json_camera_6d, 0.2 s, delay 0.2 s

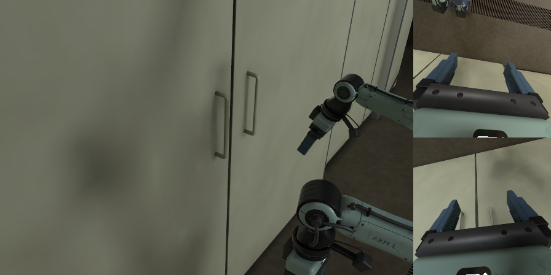R 317 13 1329, -29 65 70, -60 45 -66, 94. L 184 297 835, 0 84 55, -60 44 -67, 94. Camera 1873, 0 -84 -55
{"right": {"position": [0.317, 0.013, 1.329], "rotation": [0.743, 0.617, -0.260, -0.602, 0.446, -0.662], "gripper": 0.094}, "left": {"position": [0.184, 0.297, 0.835], "rotation": [0.799, 0.326, -0.505, -0.601, 0.437, -0.669], "gripper": 0.094}}

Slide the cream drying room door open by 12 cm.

{"right": {"position": [0.229, 0.013, 1.399], "rotation": [0.599, 0.801, -0.007, -0.606, 0.447, -0.658], "gripper": 0.094}, "left": {"position": [0.184, 0.297, 0.835], "rotation": [0.799, 0.326, -0.505, -0.601, 0.437, -0.669], "gripper": 0.094}}
